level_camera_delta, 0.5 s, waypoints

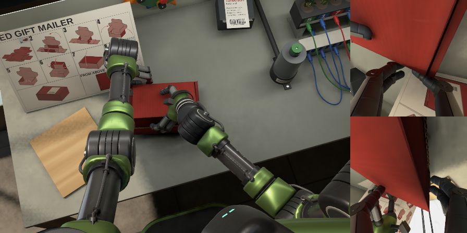R -48 1260 412, -51 85 16, -17 8 -98, 94, tips 0 -58 146, 12 54 147, -12 52 148. L -108 1300 525, 44 89 10, -88 45 -16, 14, tips 0 15 145, 12 -15 147, -12 -15 146. Base. Camera 2168, 0 95 30, 100 0 0

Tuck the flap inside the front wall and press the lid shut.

R499513488487507505516t500493500i500507500m500509499 L500500500500500500501t500500500i500501499m500500500 B500500500
